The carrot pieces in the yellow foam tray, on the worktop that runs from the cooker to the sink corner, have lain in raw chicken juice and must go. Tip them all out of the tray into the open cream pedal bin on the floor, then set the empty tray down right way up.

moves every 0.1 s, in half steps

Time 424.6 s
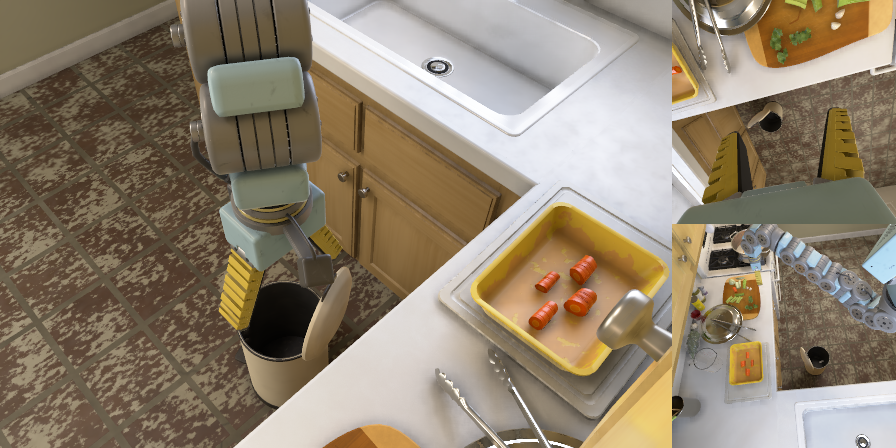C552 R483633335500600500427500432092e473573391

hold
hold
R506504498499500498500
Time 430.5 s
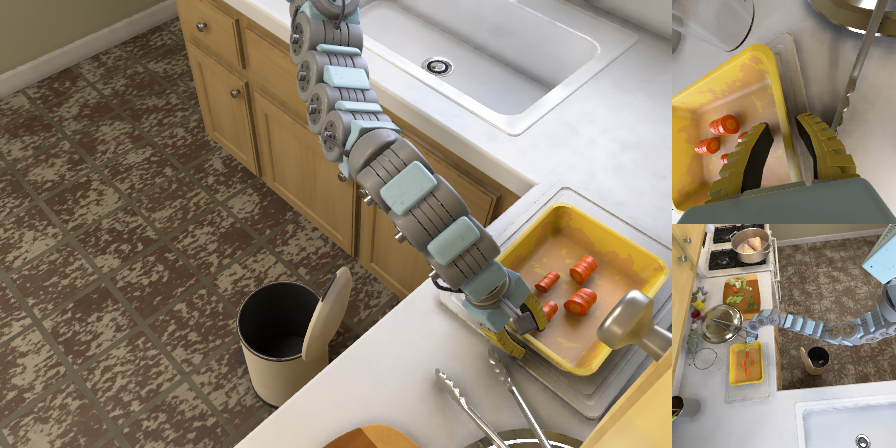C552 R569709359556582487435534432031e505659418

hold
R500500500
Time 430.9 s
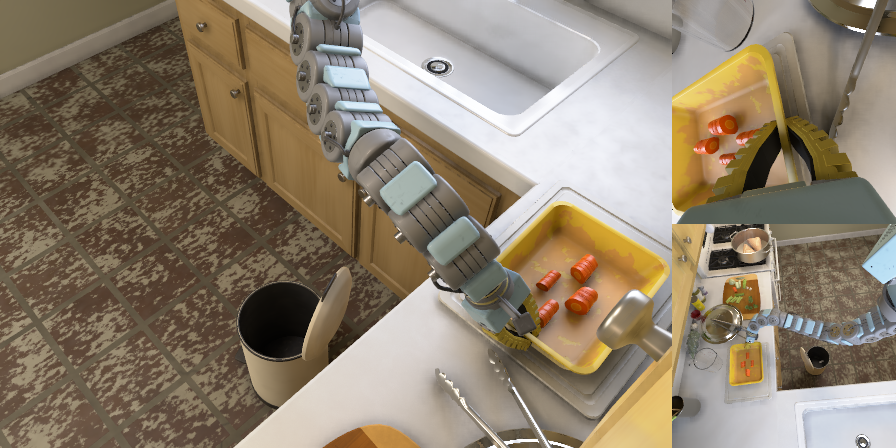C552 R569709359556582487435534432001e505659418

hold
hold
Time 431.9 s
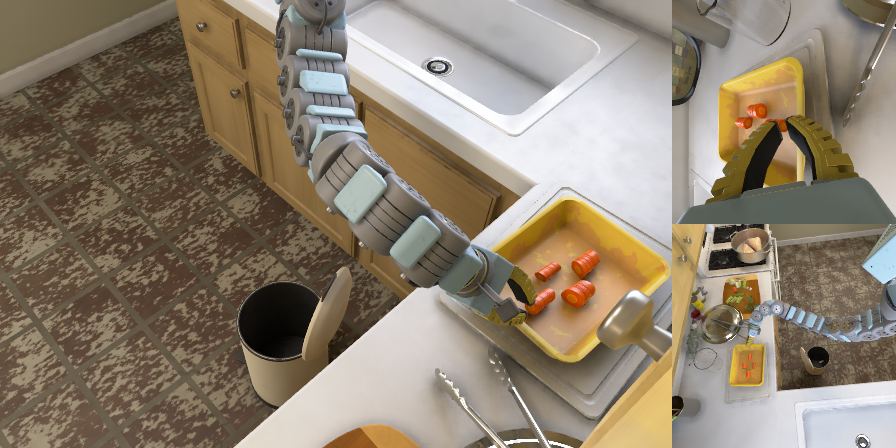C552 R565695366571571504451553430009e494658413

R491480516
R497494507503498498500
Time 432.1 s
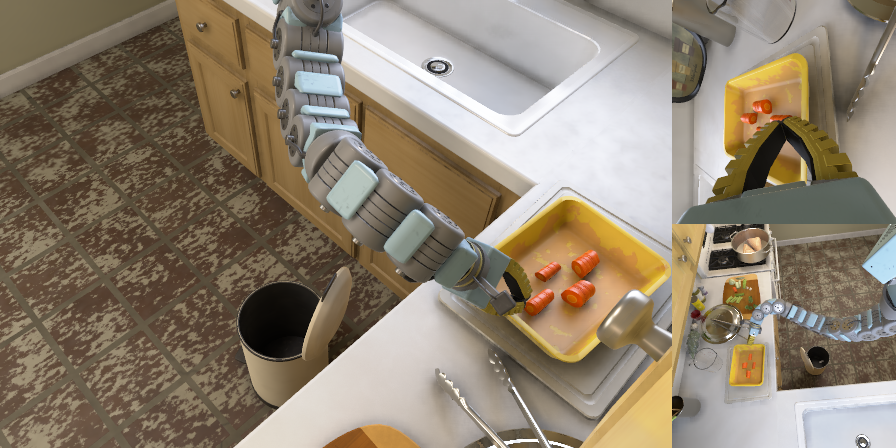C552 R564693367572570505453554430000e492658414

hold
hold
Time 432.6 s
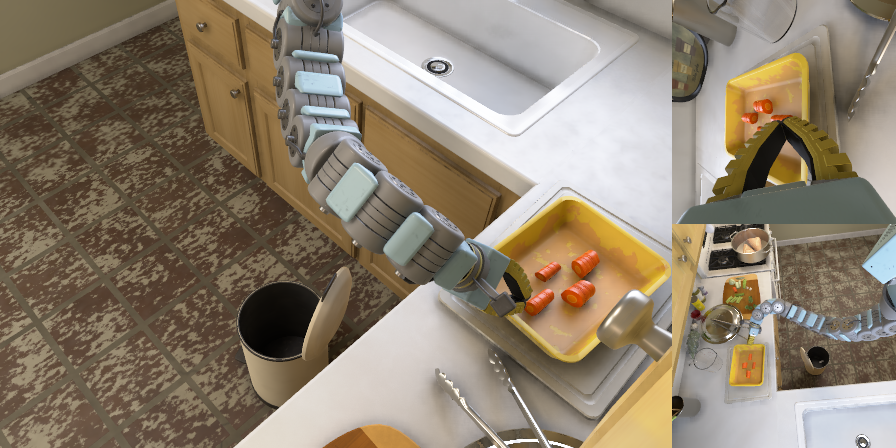C552 R564694367572569506453555431000e492658413

R499500498498504504500
R496500498496510508500
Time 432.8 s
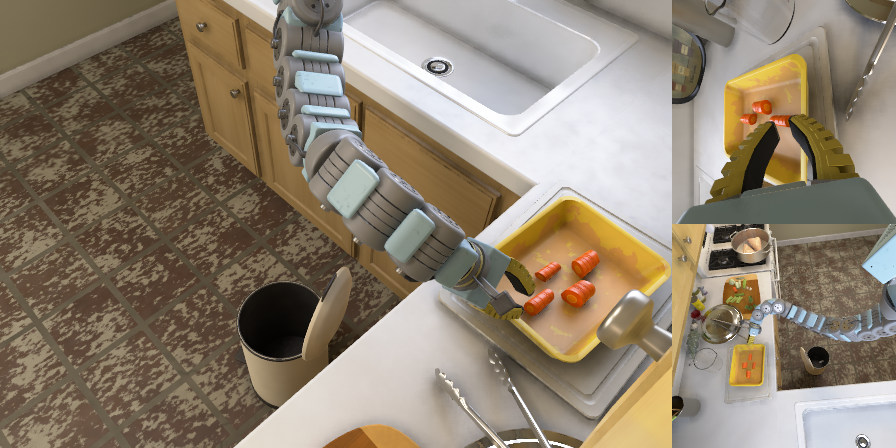C552 R564693367571571504451553431027e492658414

R493500497492516513500
R491500497490520517500
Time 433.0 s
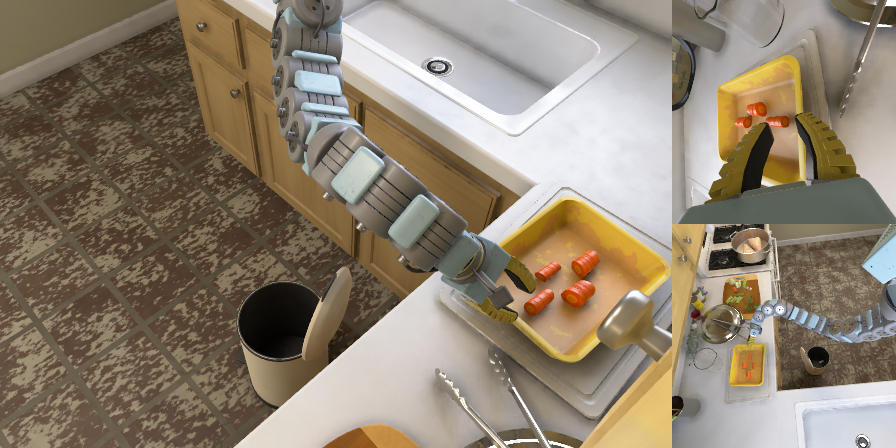C552 R563694367566575497443548433033e492659416

R491496497488520518500
R488500496490518517500
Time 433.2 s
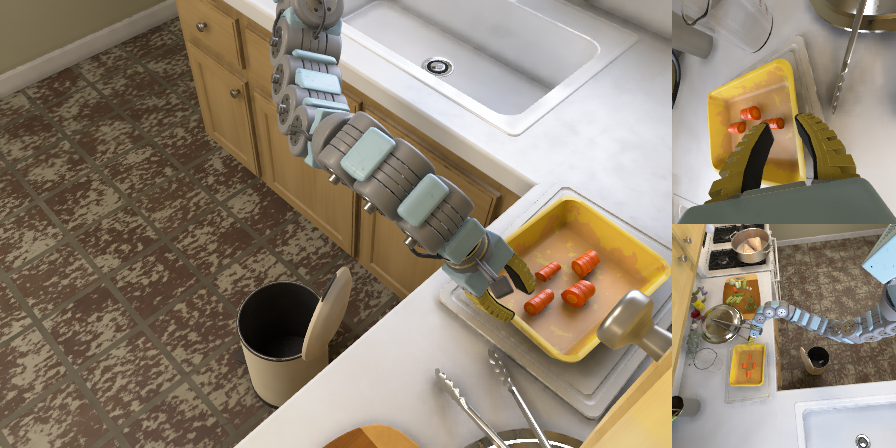C552 R562693366561579488435541436033e492659419

R489500495492514513500
R493500497495512511500
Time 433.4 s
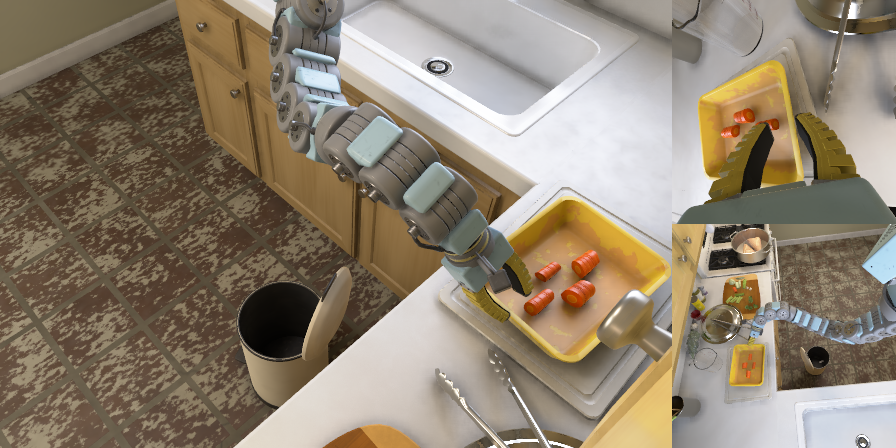C552 R560693366556581483430536438033e492659421

R496498498
R500498500497502502500
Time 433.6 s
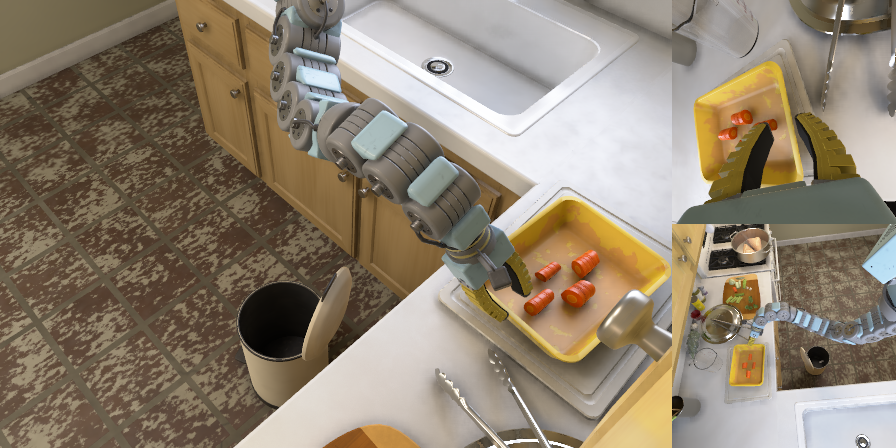C552 R560693366554582482428534439033e493658421

R499498498498500501500
hold
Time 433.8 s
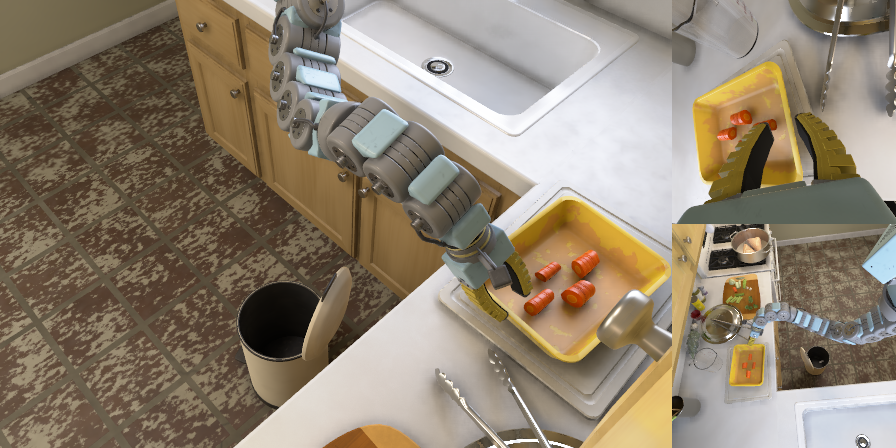C552 R560693366554582481428534439033e493658421

R502500499
R507512500
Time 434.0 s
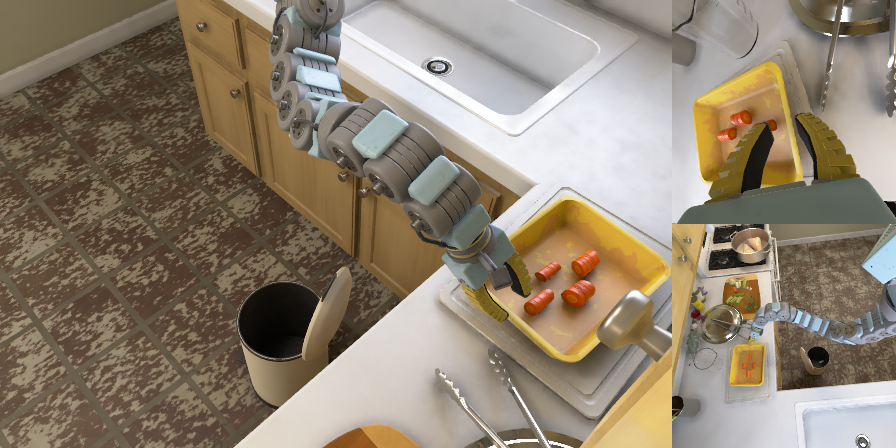C552 R560694366554582481428534439033e493658421

R514524495
R521534495
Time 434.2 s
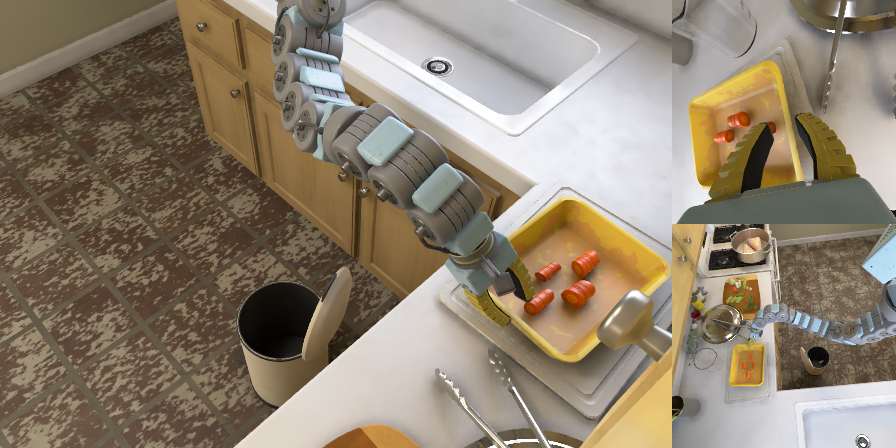C552 R562696365554582482428534439033e494659422

R522540497
R516546501
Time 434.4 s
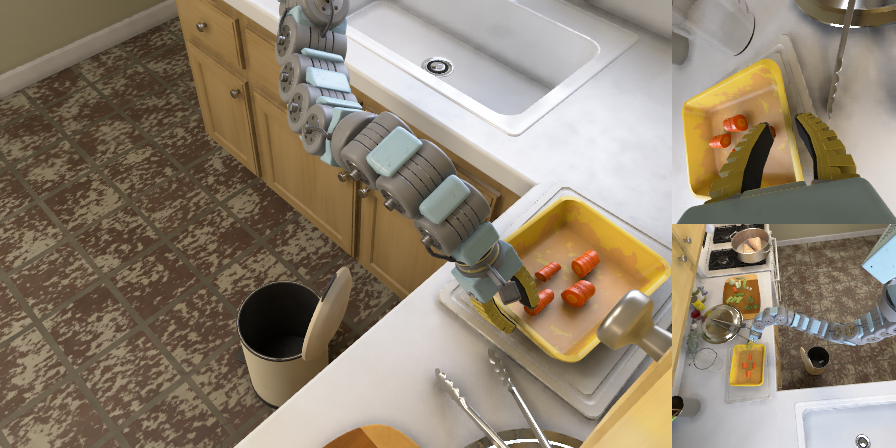C552 R565702365554582482428534439033e497661422

R511544505
R509536506
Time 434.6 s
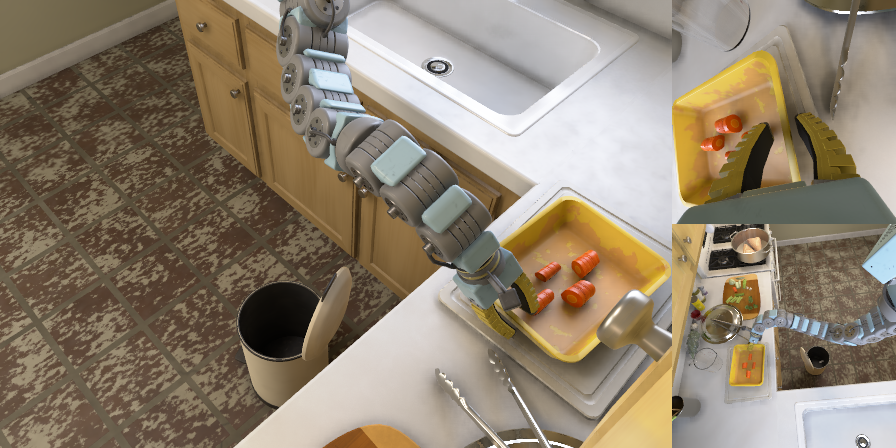C552 R566706365554582482428534439033e499663423

R506528505
R503518505
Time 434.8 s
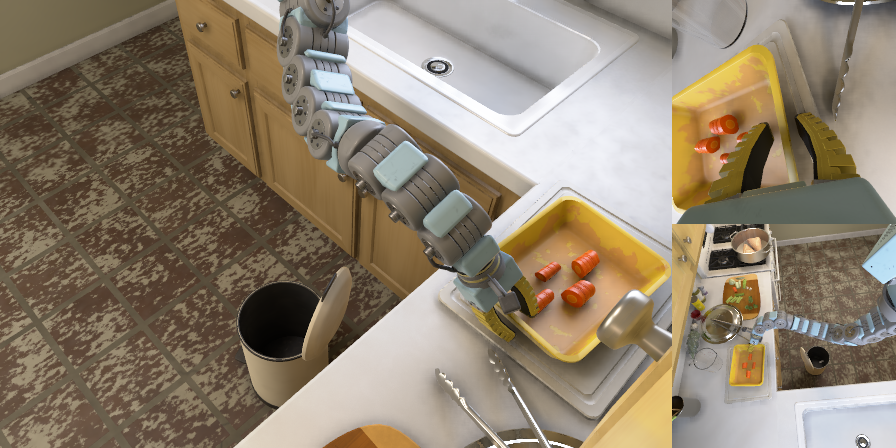C552 R566708366554582481428534439033e499665424

R502508503
hold
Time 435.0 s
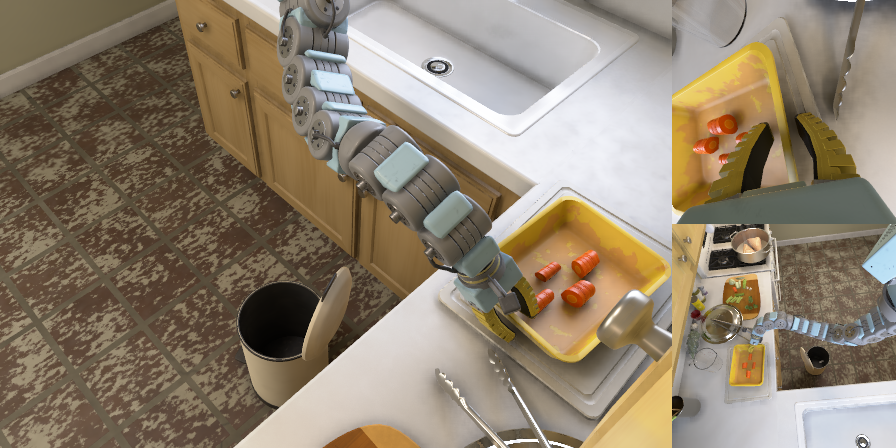C552 R567709366554582481428534439033e499666425

R500502500500500500467
hold
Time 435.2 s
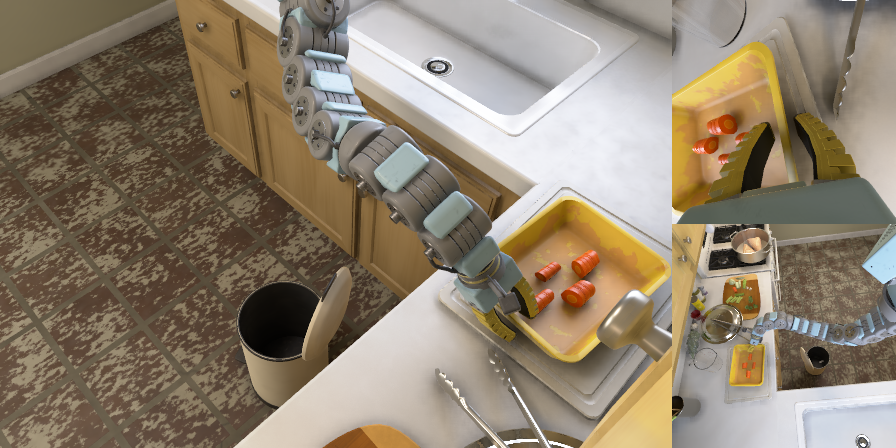C552 R567710366554582481428534439024e499666425

hold
hold
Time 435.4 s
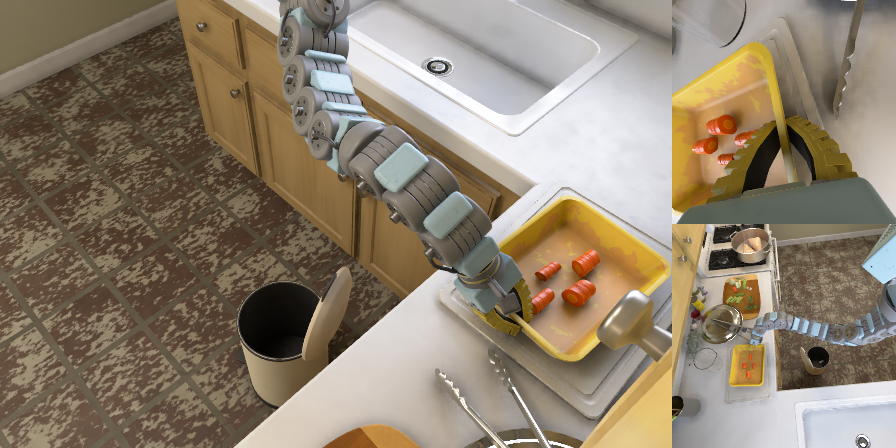C552 R567710366554582481428534439002e499666425

hold
hold
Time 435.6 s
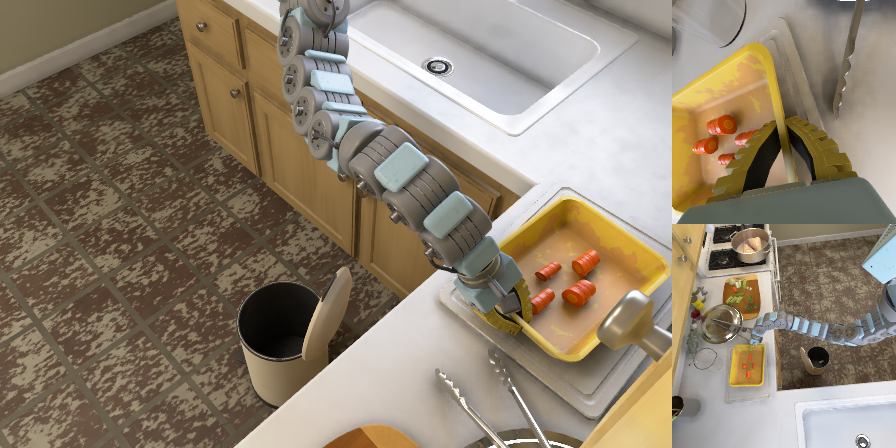C552 R567709366554582481428534439001e499666425

hold
hold
R499492503504496495500
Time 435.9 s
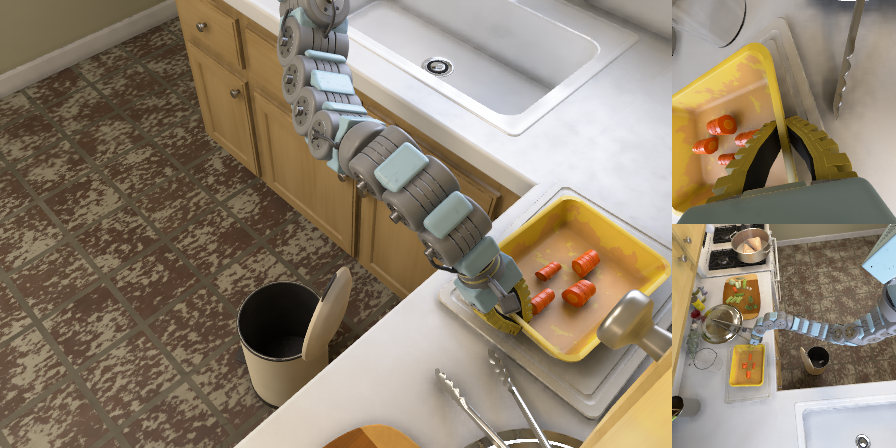C552 R567709366555582482429534439001e499666425

R499482503505492489500
R497474502509490484500
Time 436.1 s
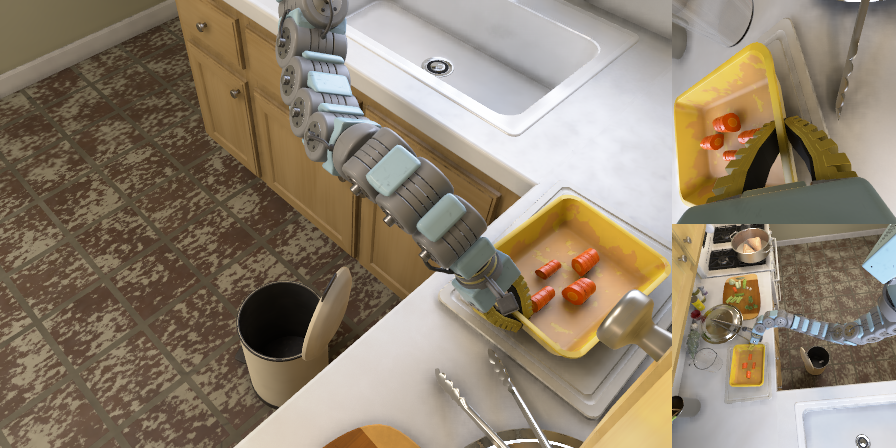C552 R567707367559579486432539437001e498665424

R497466507512490482500
R489454515511488480500
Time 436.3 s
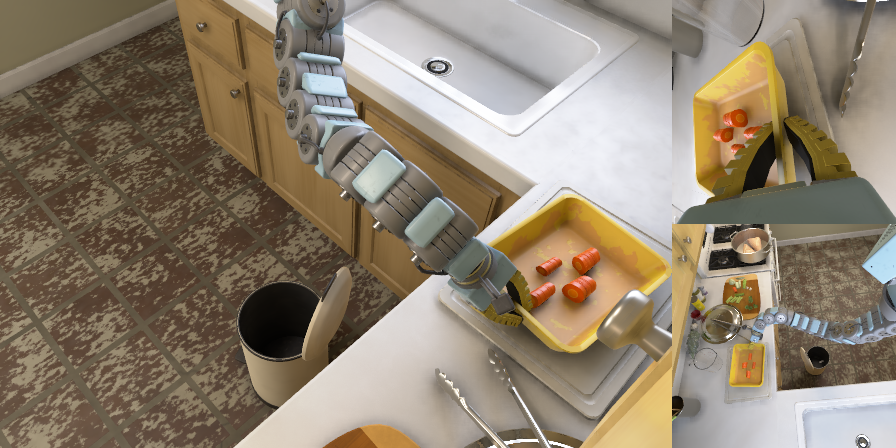C552 R566703368565576491438546437001e495665422

R484448526509488482500
R480456531509492484500
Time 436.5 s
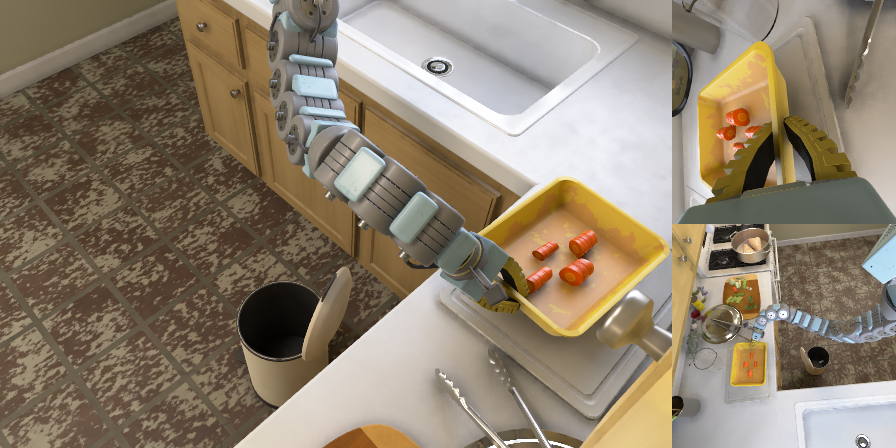C552 R564698371569572496443551436002e491665421

R484464526506494488500
R490480514
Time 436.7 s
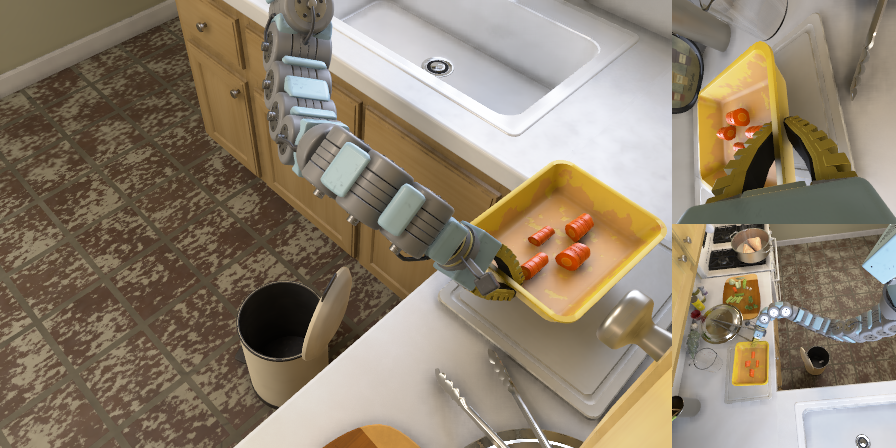C552 R562695373571570498445554436002e487665421

hold
hold
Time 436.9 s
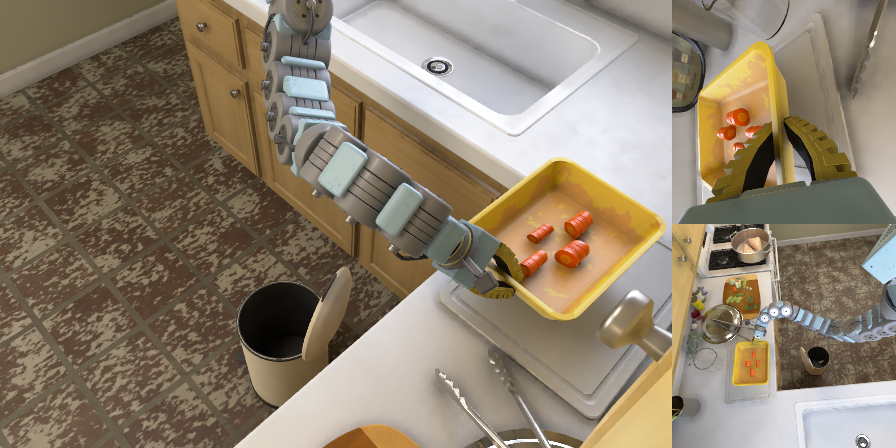C552 R562694374572570499446555436002e486665421

hold
R483500497500502500500
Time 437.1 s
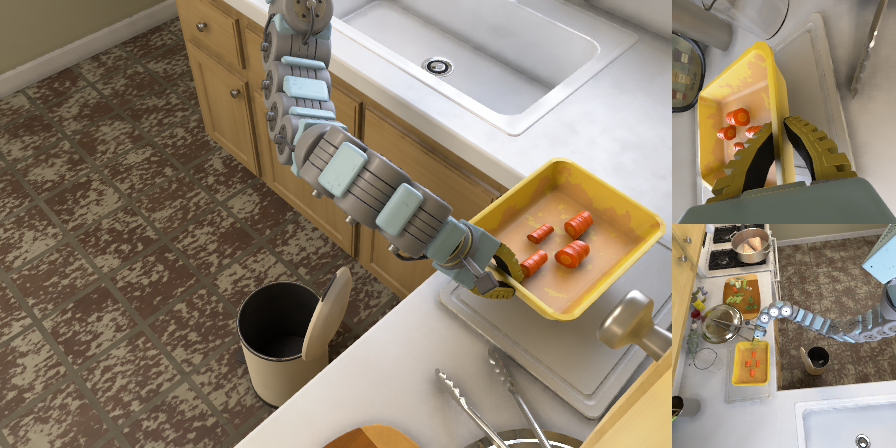C552 R562694374572570499446555436002e487665421

R463500496500506500500
R443500495500508500500
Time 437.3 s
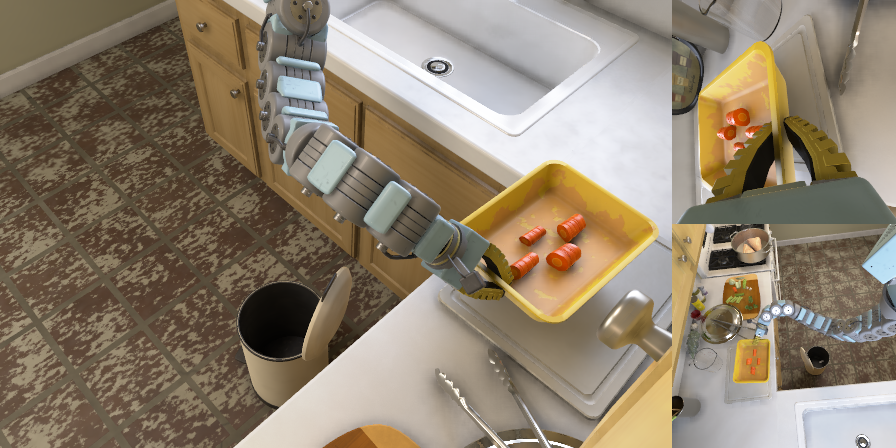C552 R557694373571570496444554437002e483666422

R429500496500508500500
R411502498501510502500
